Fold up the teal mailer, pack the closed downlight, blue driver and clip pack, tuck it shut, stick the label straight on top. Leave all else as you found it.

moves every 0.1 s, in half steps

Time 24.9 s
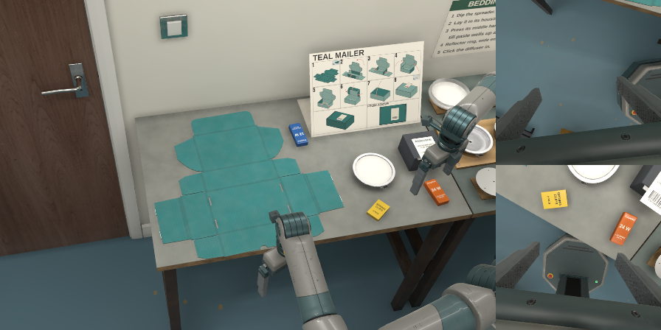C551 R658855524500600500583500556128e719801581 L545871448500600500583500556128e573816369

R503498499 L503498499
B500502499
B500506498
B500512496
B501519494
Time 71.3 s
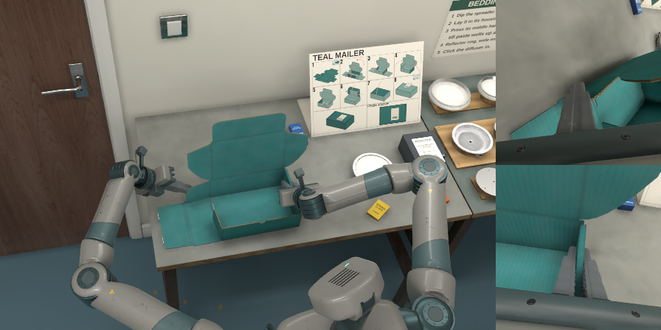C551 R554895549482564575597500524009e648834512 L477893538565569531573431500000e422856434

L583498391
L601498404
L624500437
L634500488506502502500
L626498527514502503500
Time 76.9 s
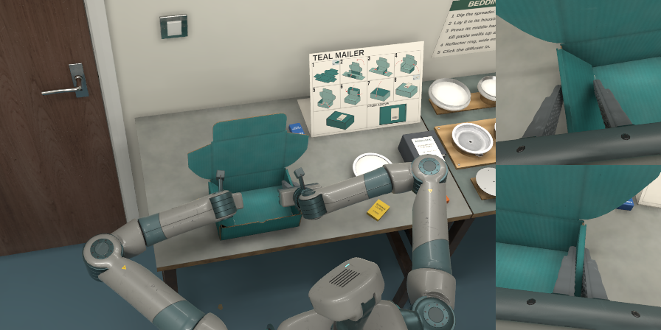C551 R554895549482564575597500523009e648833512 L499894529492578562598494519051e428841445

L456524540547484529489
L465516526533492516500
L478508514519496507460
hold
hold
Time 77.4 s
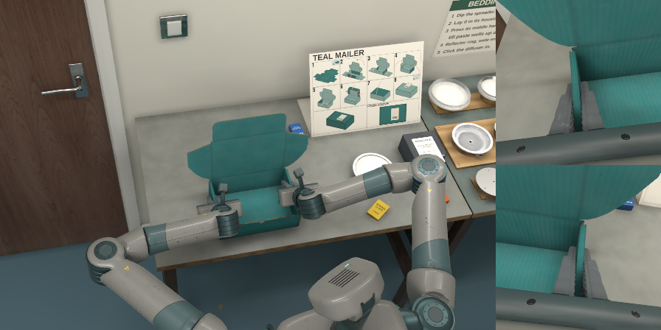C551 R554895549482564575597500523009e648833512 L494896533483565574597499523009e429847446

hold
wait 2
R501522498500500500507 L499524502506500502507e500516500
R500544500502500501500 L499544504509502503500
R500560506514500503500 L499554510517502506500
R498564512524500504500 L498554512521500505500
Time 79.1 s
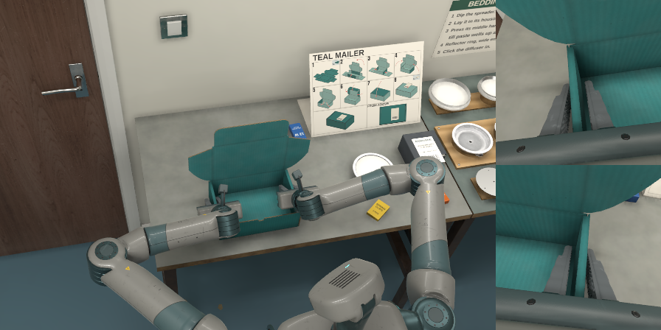C551 R554899548484567572597500522023e647834513 L494899533483567572597500522024e429847447

R525372416496498501500e520416484 L511366419493502495500e483414471
R538356399489496500500 L504350399486506493500e469402449
R553376421482494504500 L480368417481512487500
R569412454475492506500 L459396441481522483500
R599450490475494512500 L444424466484542484500e429472365
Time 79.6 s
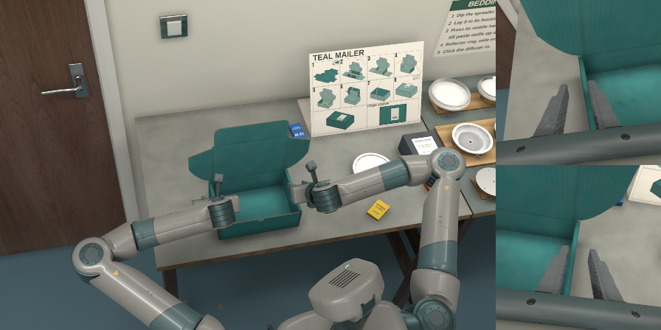C551 R561876534481573566597503525034e657819508 L492875518490574567598497518034e423831436

R624474514474496519500 L440440477490562486500e426496349
R649486523479500522500 L443450482497576490504e436514357
R666492529481504523500 L454460486505584493500e453526382
R675494532485508524503 L462468493510586497500e467528412
R678496535485510524500 L468478495515586501500
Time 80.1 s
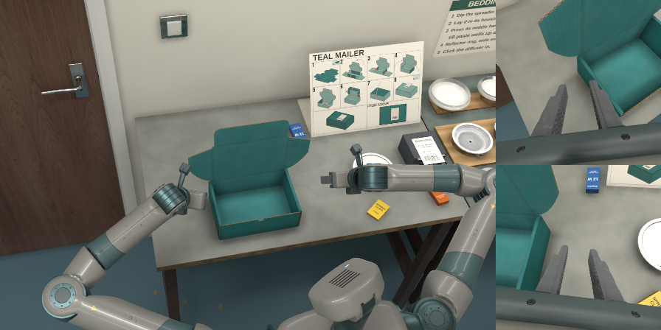C551 R588873538471578555595519523037e693825492 L482866515525576560595490471038e412833411

R682496536486512527500 L472482496516586503505
R684496537486512527500 L476486496517588506500
R687498536485514531500 L480490497517590506500
R688496538484516533500e601542364 L484492498519592507500
R690498539483520536503e584536370 L487494500520590505504
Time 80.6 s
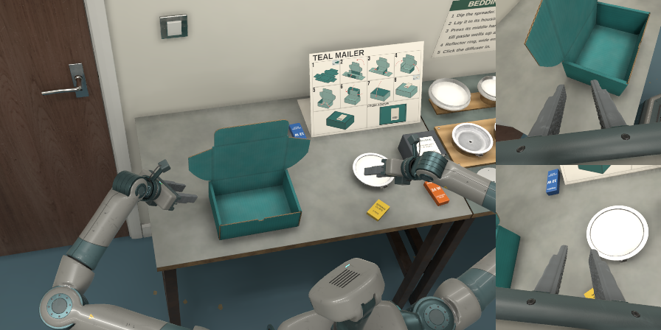C551 R623872546460577550591539513037e720836466 L477864515554572543564498423043e411838409

R688496538481524542500 L490496499520588505500
R670496534476526549500 L492498499518576504503
R625500525472528556500 L494498498514552503500
R574520518467530563500
R524566517466530567500 L499498497504512501500
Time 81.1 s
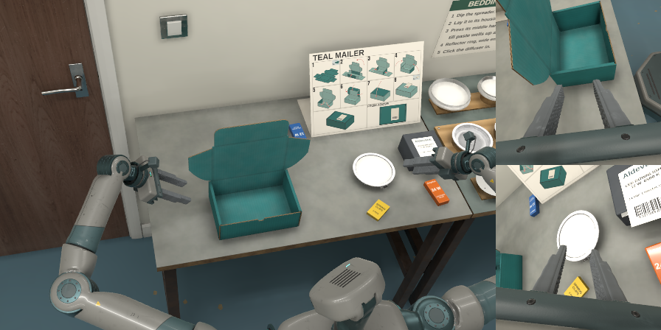C551 R652873552444569545574567490040e730841448 L475863515568570523524508403050e414840419

R497596516467528563500
R487590512475522546500
R491558507
hold
R496508499
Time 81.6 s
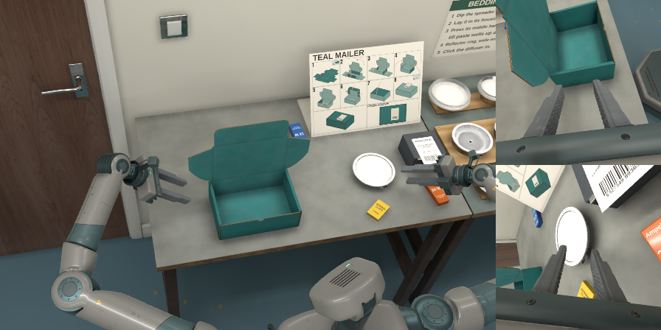C551 R652886555431558543550582470040e731844446 L475863515568571522522509403050e414840420

hold
hold
hold
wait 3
R499496497 L497500497
hold
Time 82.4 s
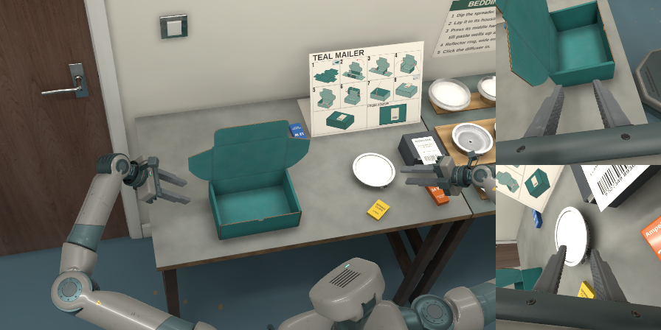C551 R651887555431558544549582470040e730844446 L475863515568571522522509403050e414840420

hold
hold
R499498497 L499498497
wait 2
R490532503
R482562509500500500496
R466566518
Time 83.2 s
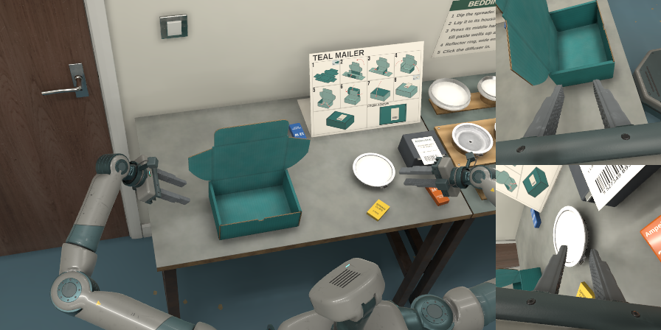C551 R650890555431558543549582470036e730845447 L475863515568571522522509403050e414840420

R455546526
R451522530e478502552
R455510526500500500496e480496546
R471506515
R487506506500500500485
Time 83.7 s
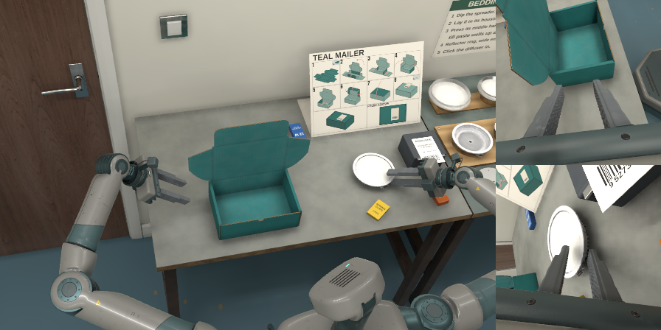C551 R642897560431558543549582470032e726846455 L475864515568571522522509403050e414840420

R499506497
R504502495
hold
hold
hold
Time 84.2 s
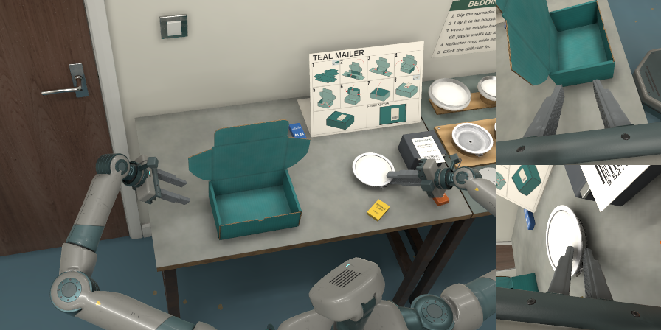C551 R642898560431558543549582470017e726846455 L475863515568571522522509403050e414840420

R501498498500500500497
hold
R499498497500500500486
hold
hold
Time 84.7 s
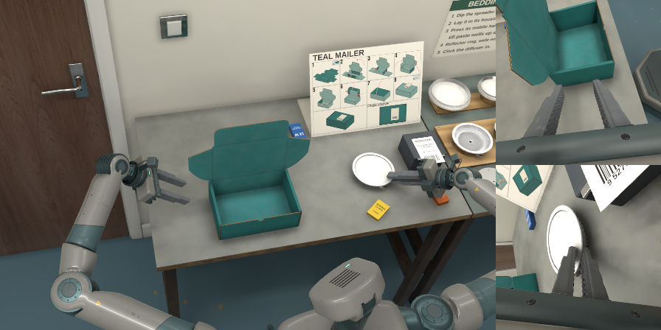C551 R642897560430557543548582470011e727846455 L475863515568571522522509403050e414840420

hold
R497484501
R492454504
R489426507
R490410505
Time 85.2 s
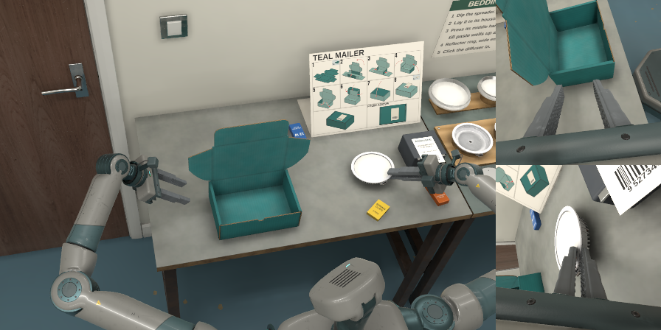C551 R641891561430557543549582470007e726845455 L475863515568571522522509403050e414840420

R493396502
R498378499
R503382497
R504406495
R504440495
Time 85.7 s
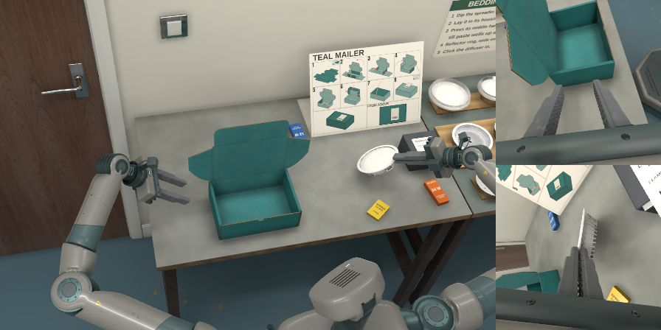C551 R641873561431558543549581469003e726841456 L475863515568571522522509403050e414840420

R501468496
hold
hold
R499494497
hold
hold
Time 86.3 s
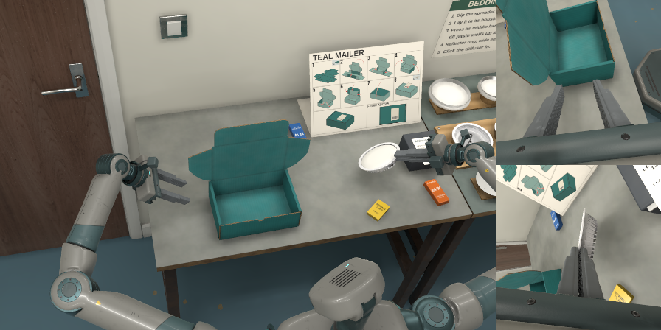C551 R641869561431558543549581469003e726840456 L475863515568571522522509403050e414840420

R475476468500484500500
R448456437499468496500
R414436408498452493500e480474533
R392430396497444490500
R372432406499442491500
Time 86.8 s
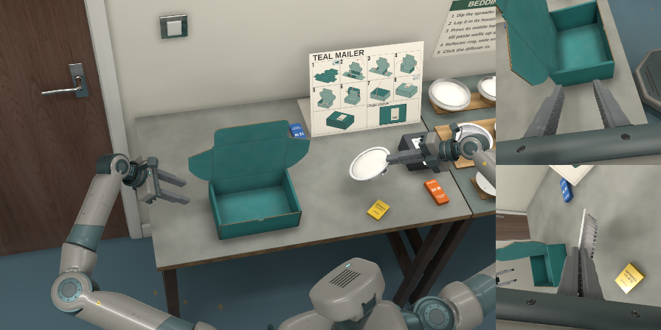C551 R631862550426561528557579479003e724838459 L475863515567571522522509403050e414840420

R356440422498446493500
R343450439498452493500e424458601
R335458451498460493500
R332462458500464494500
R332468460500468494500
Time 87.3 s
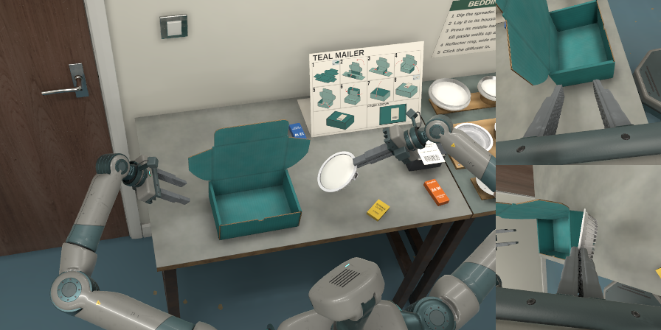C551 R599852537425566501566575499003e711830477 L475864515567571522522509403050e414840420

R331472462501472496500e390458597
R330478464501476496500
R330486466501480496500
R329492468501482496500e370466581
R330502472501484496500e363472577
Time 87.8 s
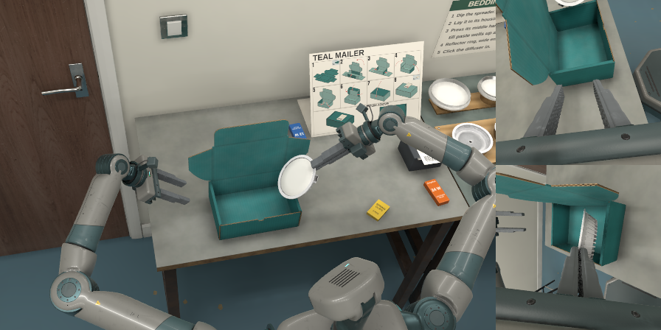C551 R566849531428569490568573509003e689822495 L475864515568571522522509403050e414840420

R328510476501486496500e357476570
R331520481501488498500e352484565
R332528483501490498500
R345544484501492498500
R364560484
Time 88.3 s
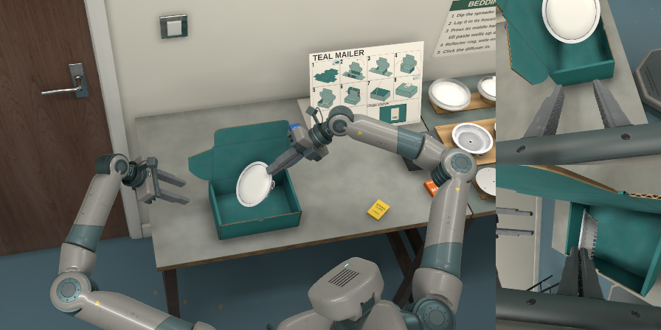C551 R533855528431571484569570515003e661819507 L475864515568571522522509403050e414840420

R405584488502496501500
R448602492e457552521
R480606495e485554514
R499596497
R511576500500500500500
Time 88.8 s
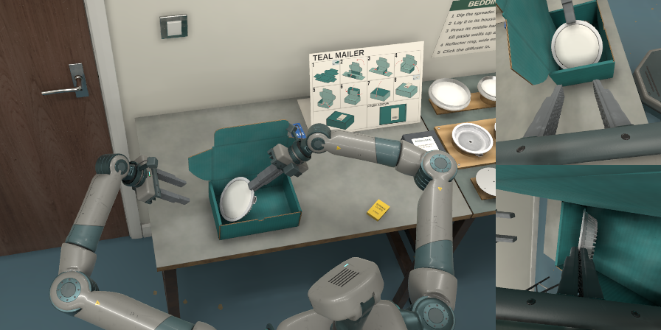C551 R524871527431571484569571517003e651826511 L475864515568570522522509403050e414840420

R518558502501500498500
R520534503
R521522501499500496500
R520516503500500494500
R522520504500500489510
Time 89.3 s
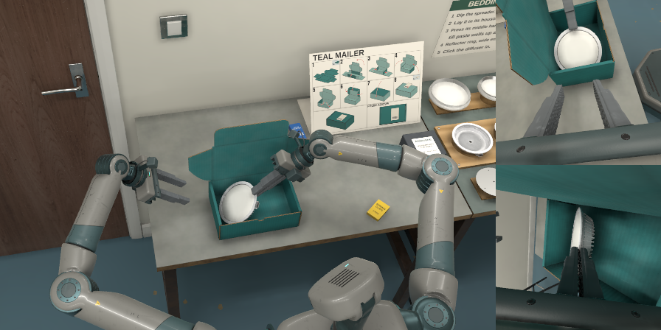C551 R527879527432571484569570517003e654830511 L475863515568570522522509403050e414840420

R530536504503500486508
R536548506503500484506
R536558506503500484500
R532562505503500486509
R524564504503500486500e495512502
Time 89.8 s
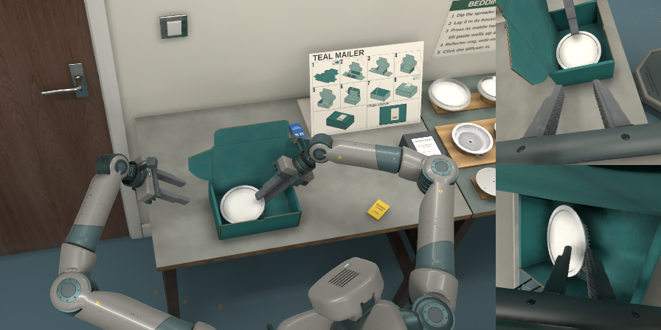C551 R533890529439578486576562518024e654831511 L475864515568570522522509403050e414840420

R518558502504500489504e490508503
R513546500504500489500
R515530501504500489500
R528514506504500482500
R544494509505500474506
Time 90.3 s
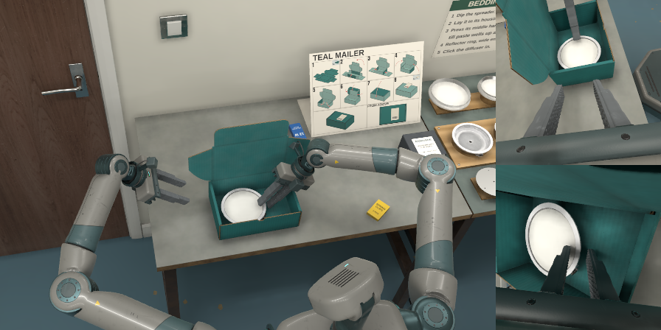C551 R536897530447584487581555519034e653831511 L475864515568570522522509403050e414840420

R554450510506500470500
R559404508508500471503
R568366494513500469500e499382472
R582356484519502464506e505368461
R598388488523502459500e506378460
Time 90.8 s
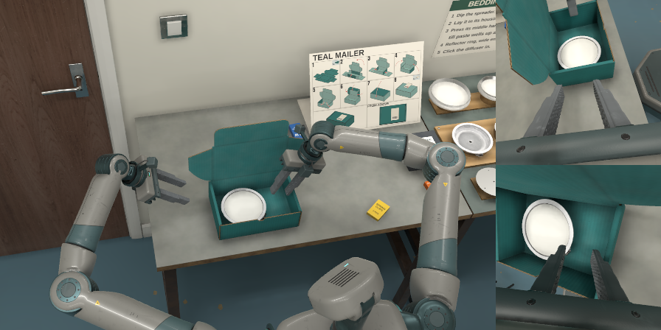C551 R548878530465594495591535522043e653814507 L475864515568570522522509403050e414840420

R613434504524502455508e509404463
R644476525524502449500e518430466
R671496543524502449510e537450468
R685502559524502462500e571478468
R682504574521500478500e599502467
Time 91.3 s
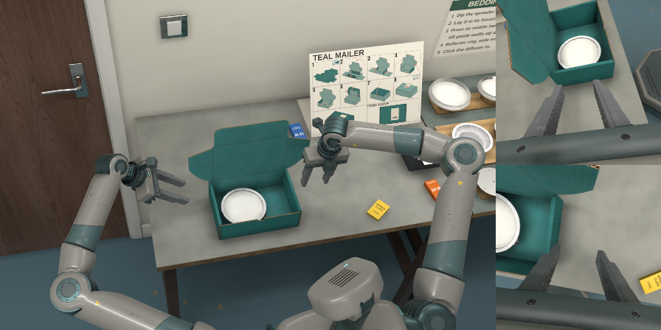C551 R573873535492599510597506524061e659799500 L474864515568570522522509403050e414840420

R655506597520500492500
R616506621520498498500
R561506646520498503500
R516508665520498503500e464534530
R483508676520498503500e425534544
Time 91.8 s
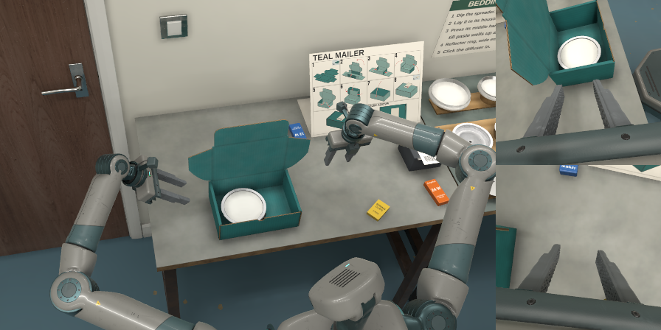C551 R593875562493597523597501526061e670804499 L475864515567571522522509403050e414840420

R462508682520498503500e400538550
R440508678521498505500e380544553
R415510669523498506500e359550552
R392512657523498506500e337554547
R380512638523498506500
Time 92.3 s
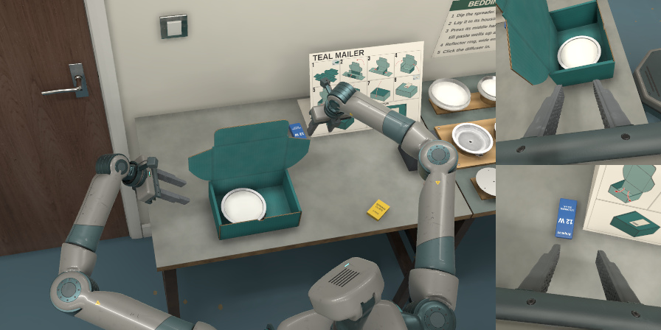C551 R580877595490593534596500527061e648812508 L475864515567571522522509403050e414840420

R400510598
R433506557514500503500
R465502526
R485498507
hold
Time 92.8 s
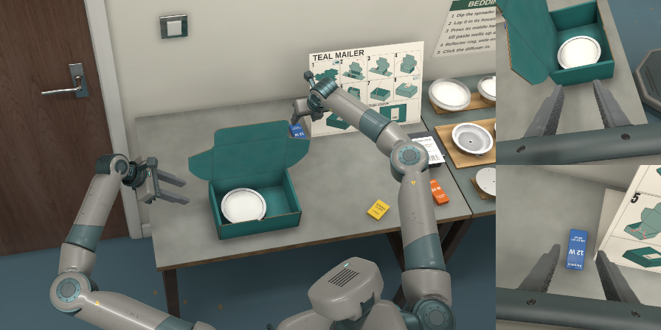C551 R569878605489591540596500527061e631817511 L475864515568570522522509403050e414840420

hold
hold
hold
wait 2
R505498498
hold
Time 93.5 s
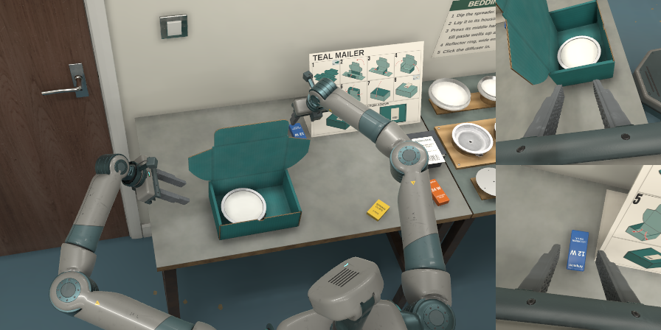C551 R569878605489591541596500527061e630817511 L475864515568570522522509403050e414840420

hold
hold
hold
R505532498
R504566499500500500497
R505600498
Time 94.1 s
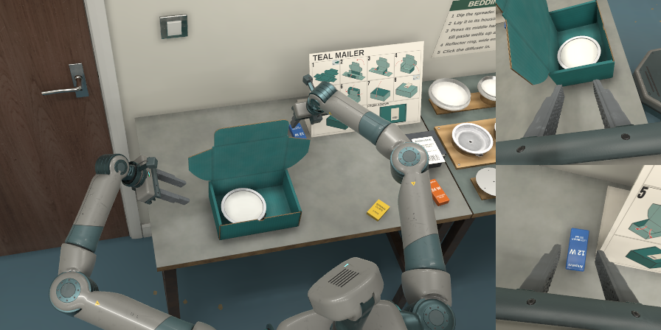C551 R569884605489591541596499527058e631819511 L475864515568570522522509403050e414840420

R504612499500500500496
R505602498
R503580497
R503550497
hold
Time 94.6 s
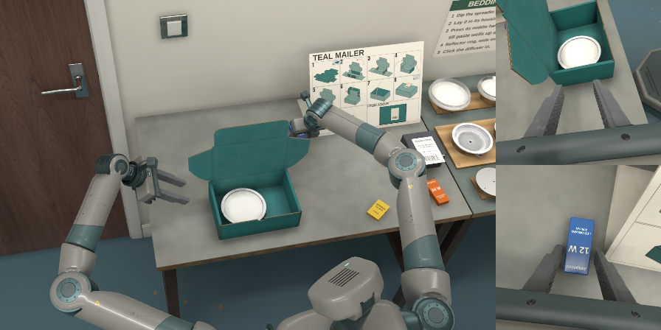C551 R569901605489591541596499527055e632828513 L475864515568570522522509403050e414840420

hold
R501502498499500502483
hold
hold
hold
R501492498
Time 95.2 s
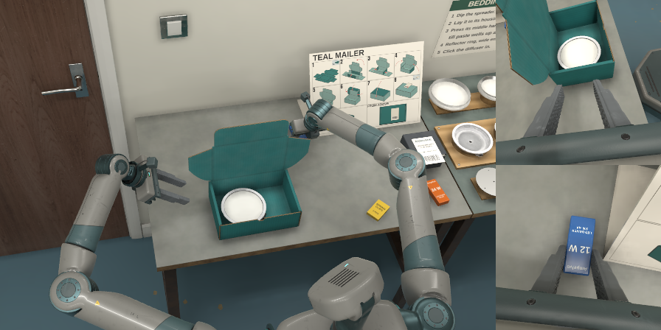C551 R569901605489591540596500527042e632829513 L475864515568570522522509403050e414840420

R501464498500500500496
R501428498
R503382499
R503358497
R503382497
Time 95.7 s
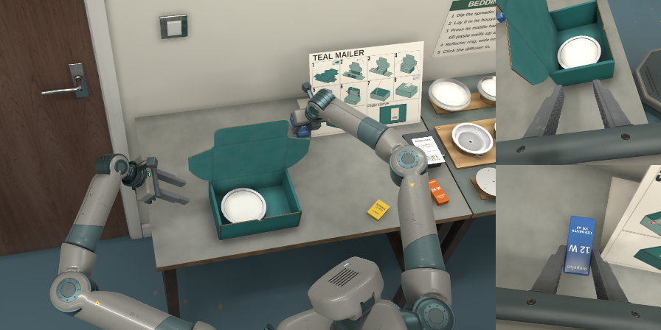C551 R569888605489591541596500527042e632822512 L475864515568570522522509403050e414840420

R503424497
hold
hold
hold
hold
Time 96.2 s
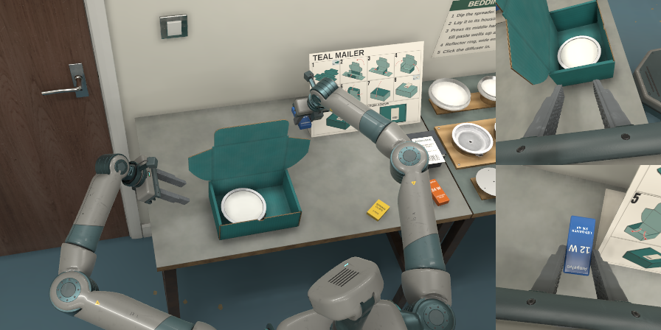C551 R569879605489591540596500527042e631818511 L475864515568570522522509403050e414840420

R501496496
hold
R507496492
R534492470e547480493
R563486442
R594482408
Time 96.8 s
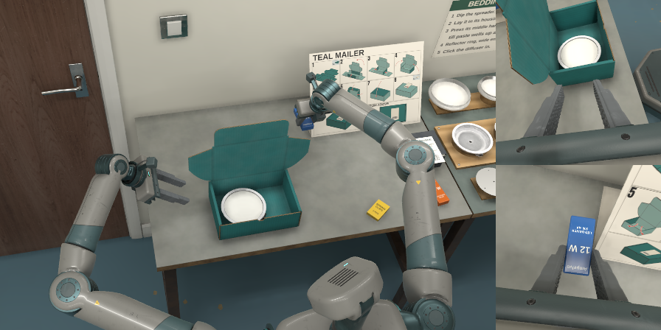C551 R571878603489591541596499527042e637815510 L474864515568570522522509403050e414840420

R608480379499502502500
R604484354
R587488336
R567494322e629466439
R552496317e608468440
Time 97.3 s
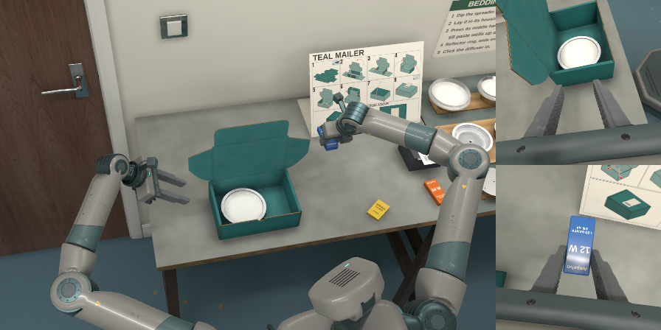C551 R589875580489590542597500526042e669807500 L475863515568570522522509403050e414840420

R537498322496502499500e584470447
R520500333e560476457
R472500350e506472483
R418502365498502499500e446462509
R367500390e387456532
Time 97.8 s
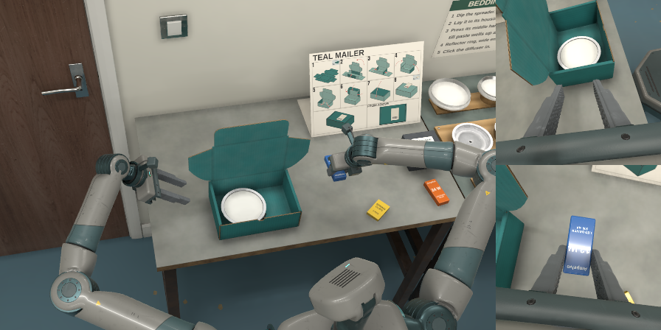C551 R593875548489590541597500525042e678800493 L475863515568570522522509403050e414840420

R334500416e347458544
R321498437500502500500e325466545
R319500449e317476538
R319500453499502502500e316484529
R319500455e316490518
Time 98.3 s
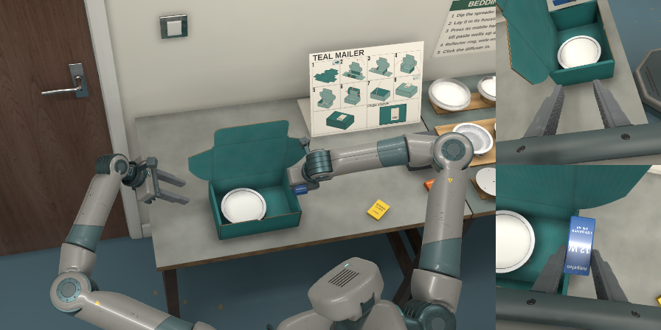C551 R558875533491591541597499523042e646793500 L474864515568570522522509403050e414840420

R318498457e317498508
R320500456e318504498
R325512455
R333530456
R371560463
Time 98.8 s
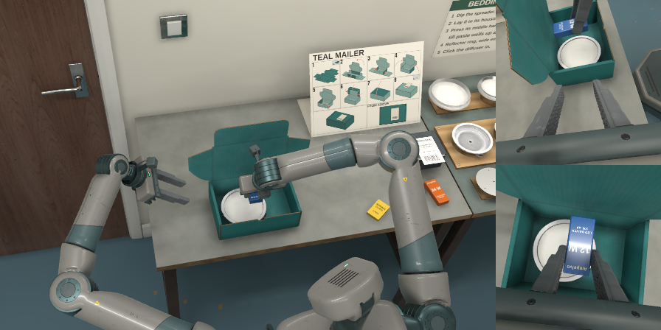C551 R526876525491591541597499523042e612794500 L474864515568570522522509403050e414840420

R418586475
R462588487501500503500
R489576494
R499550497
hold
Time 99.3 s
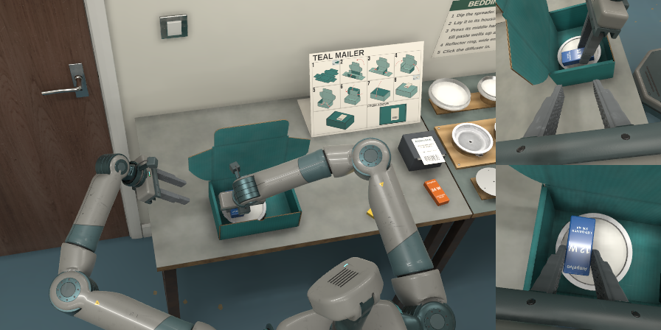C551 R513892522490591541597500523042e599803501 L475864515568571522522509403050e414840420

hold
R503502497500500500510
R503500499500500500508
R503496499
R503464499e501480490
